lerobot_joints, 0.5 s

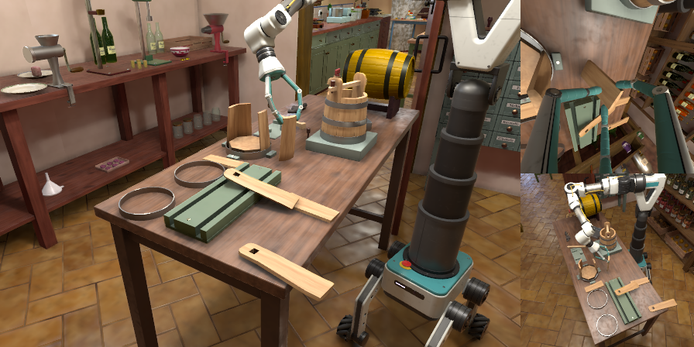R joints 89 94 -108 114 117 -57 -72, 397 -392 148, 12 57 -82, 17 80 58, 40, tips 0 -19 197, 29 9 199, -28 10 199. Torso joints 456. Base. Camera 1208 361 517, -61 -66 -45, -73 68 0
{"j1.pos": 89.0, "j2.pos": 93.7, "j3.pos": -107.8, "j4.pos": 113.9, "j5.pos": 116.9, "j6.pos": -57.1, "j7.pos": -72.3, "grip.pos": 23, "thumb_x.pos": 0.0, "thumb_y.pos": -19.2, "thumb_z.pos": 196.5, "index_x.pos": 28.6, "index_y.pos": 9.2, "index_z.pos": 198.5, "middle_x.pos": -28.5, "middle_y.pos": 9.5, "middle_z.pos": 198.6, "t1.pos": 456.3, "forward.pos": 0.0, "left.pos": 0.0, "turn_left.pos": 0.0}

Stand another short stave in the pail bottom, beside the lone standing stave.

{"j1.pos": 91.3, "j2.pos": 94.7, "j3.pos": -103.5, "j4.pos": 112.5, "j5.pos": 118.0, "j6.pos": -60.7, "j7.pos": -67.2, "grip.pos": 14, "thumb_x.pos": 0.0, "thumb_y.pos": -19.6, "thumb_z.pos": 196.5, "index_x.pos": 13.9, "index_y.pos": 8.1, "index_z.pos": 195.4, "middle_x.pos": -13.3, "middle_y.pos": 7.6, "middle_z.pos": 195.6, "t1.pos": 456.3, "forward.pos": 0.1, "left.pos": 0.0, "turn_left.pos": 0.0}
